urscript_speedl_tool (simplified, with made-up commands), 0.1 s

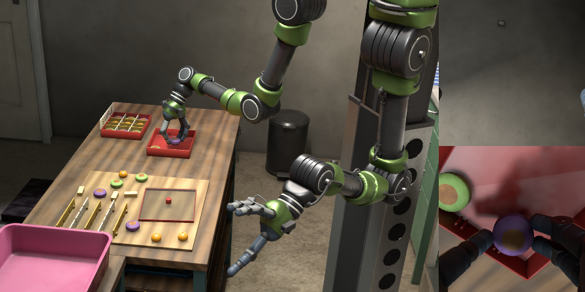R -137 965 1977, 1 100 0, 78 0 63, 33, tips 0 -26 145, 12 25 147, -12 25 146. L 54 689 960, -74 0 -67, 0 100 0, 126, tips 0 75 145, 12 -74 147, -12 -74 147. Base. Camera 1023, 1 45 89, 100 -3 0

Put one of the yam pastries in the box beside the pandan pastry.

right: speedl(in_tool([0.002, 0.002, 0.073, 0.00, 0.00, 0.00]), a=5)
right: rq_move(218)
right: set_thumb([0.000, 0.000, 0.000])
right: set_index([0.000, 0.000, 0.000])
right: set_middle([0.000, 0.000, 0.000])
left: speedl(in_tool([0.000, 0.000, 0.000, 0.00, 0.00, 0.00]), a=5)
left: rq_move(0)
left: set_thumb([0.000, 0.000, 0.000])
left: set_index([0.000, 0.000, 0.000])
left: set_middle([0.000, 0.000, 0.000])
set_base([0.000, 0.000, 0.00])
